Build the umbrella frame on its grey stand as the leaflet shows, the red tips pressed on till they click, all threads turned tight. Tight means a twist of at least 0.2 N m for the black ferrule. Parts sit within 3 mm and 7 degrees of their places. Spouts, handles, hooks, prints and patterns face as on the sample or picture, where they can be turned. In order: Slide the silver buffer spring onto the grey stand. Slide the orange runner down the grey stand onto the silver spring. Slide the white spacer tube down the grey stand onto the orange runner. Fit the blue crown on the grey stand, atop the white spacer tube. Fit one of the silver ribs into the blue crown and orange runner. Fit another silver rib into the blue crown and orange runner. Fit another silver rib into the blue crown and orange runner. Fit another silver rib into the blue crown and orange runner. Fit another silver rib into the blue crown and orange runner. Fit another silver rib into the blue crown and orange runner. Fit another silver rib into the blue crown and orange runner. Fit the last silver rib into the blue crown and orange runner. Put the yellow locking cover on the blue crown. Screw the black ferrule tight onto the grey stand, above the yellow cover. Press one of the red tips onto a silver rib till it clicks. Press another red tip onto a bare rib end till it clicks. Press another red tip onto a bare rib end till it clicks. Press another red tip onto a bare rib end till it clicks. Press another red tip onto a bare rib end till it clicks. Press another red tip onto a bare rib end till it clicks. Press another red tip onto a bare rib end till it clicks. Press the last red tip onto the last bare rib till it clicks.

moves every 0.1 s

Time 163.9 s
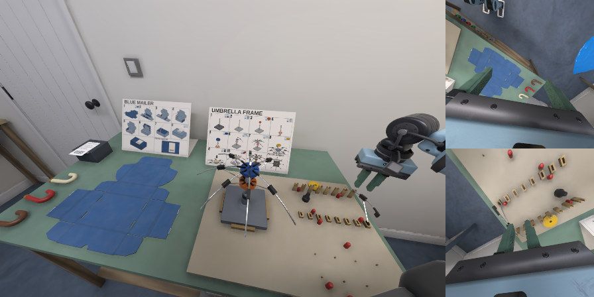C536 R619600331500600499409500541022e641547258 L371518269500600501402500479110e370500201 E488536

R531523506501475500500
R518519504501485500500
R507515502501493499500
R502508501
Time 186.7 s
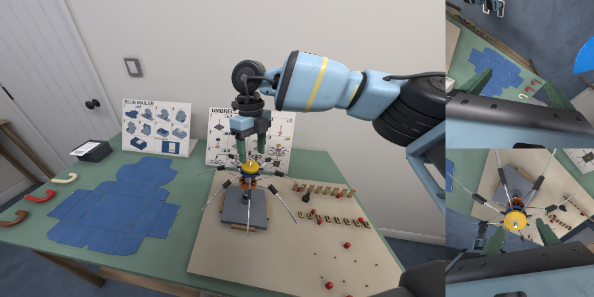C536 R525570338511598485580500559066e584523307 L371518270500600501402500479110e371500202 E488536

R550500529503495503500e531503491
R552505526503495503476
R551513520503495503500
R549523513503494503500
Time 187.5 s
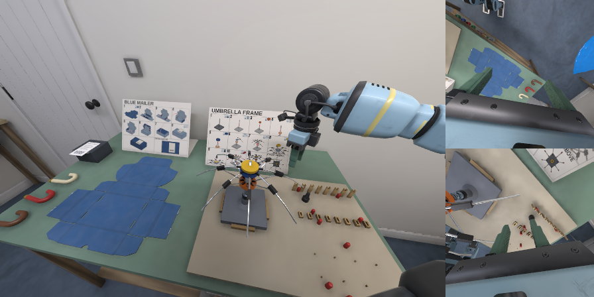C536 R564587349504600494571501571042e615536294 L371518270500600501402500479110e370500202 E488536

R534544488503495502500
R533543489503495502500
R528540490502496502500
R521531492502498502500
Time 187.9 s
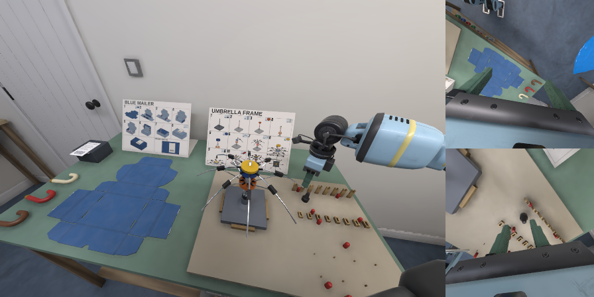C536 R580608343501600499565500576042e626543284 L371519270500600501402500479110e370500202 E488536

R512523495501499501500
R505516498
R501508501
hold
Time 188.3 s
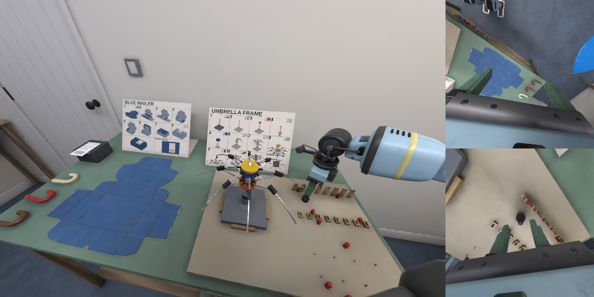C536 R583616342500600500564500577042e628546281 L371518270500600501402500479110e370500202 E488536

hold
hold
hold
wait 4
R501512499
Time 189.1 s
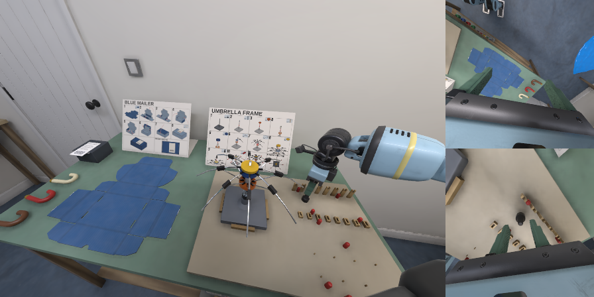C536 R583616342500600500564500577042e628546282 L371518270500600501402500479110e370500202 E488536

R502525499
R502530499
R501526500
R501518500
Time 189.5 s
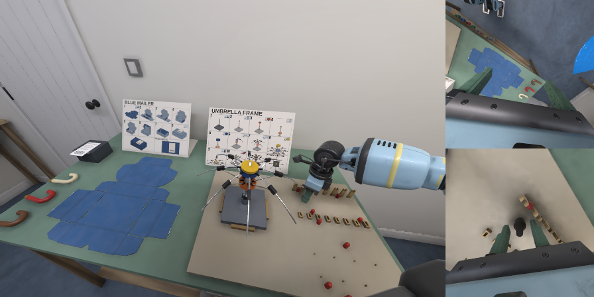C536 R584627342500600500564500577042e627549282 L371518270500600501402500479110e370500202 E488536

R500510500
R500506500
R500505500
hold
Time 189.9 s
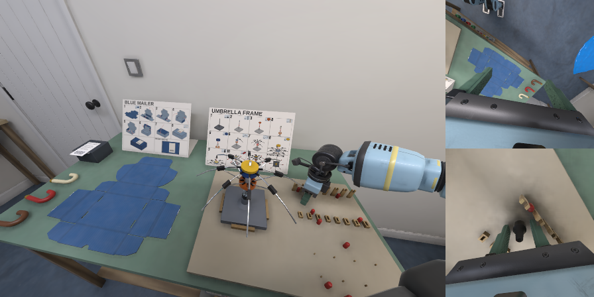C536 R584630342500600500564500577042e627551283 L371518270500600501402500479110e370500202 E488536

hold
R500500499501500500460
R500500499501500500460
R500500500500500500462
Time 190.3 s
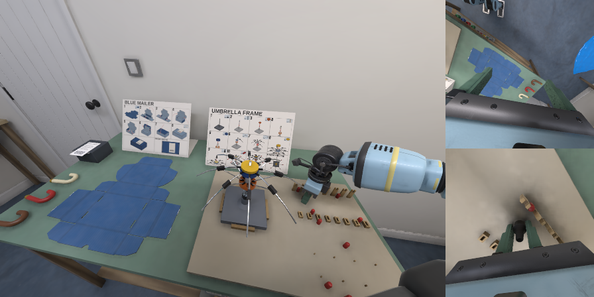C536 R584631341500600501564499577025e627551283 L371518270500600501402500479110e370500202 E488536

hold
hold
hold
R498484499500496500500
R495468499500489500500e502487499
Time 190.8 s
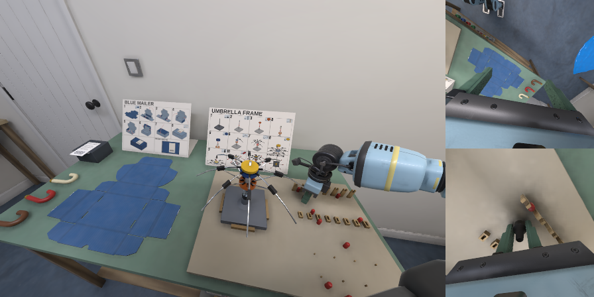C536 R583628341500600501562500578025e627550282 L371518270500600501402500479110e370500202 E488536

R487460499500476500500
R479459497500464500500
R476458497500459500500
R477460497500458499500
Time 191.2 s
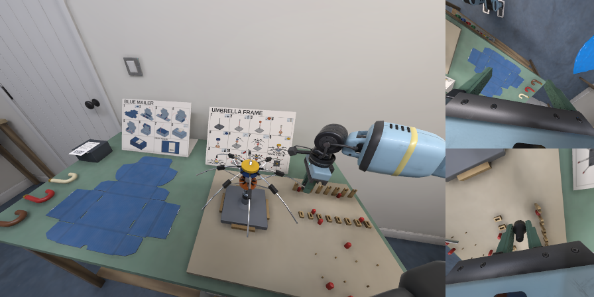C536 R577611340500600501527499596025e627543283 L371517269500600501402500479110e371500201 E488536

R477459497500457500500
R476459497500457500500e489484510
R476459497500457500500e488481510
R476459497500457500500
